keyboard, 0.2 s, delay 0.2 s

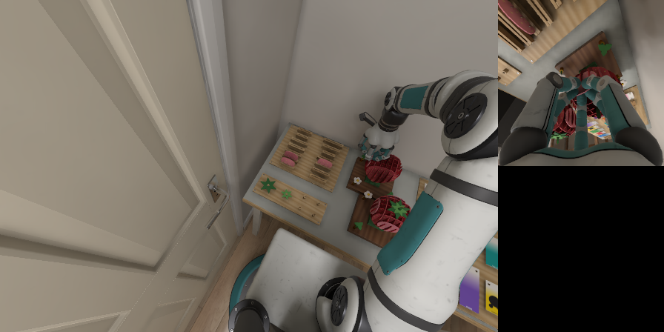R 471 681 442, 11 99 -11, 88 -15 -46, 13, tips 0 -14 145, 13 -2 146, 7 13 147, -7 12 146, -13 -3 146. Base. Camera 831, 0 87 50, 100 0 0

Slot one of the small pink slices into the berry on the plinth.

> r6 z12 thumb 0 1 0 index -1 -2 0 middle 2 1 0
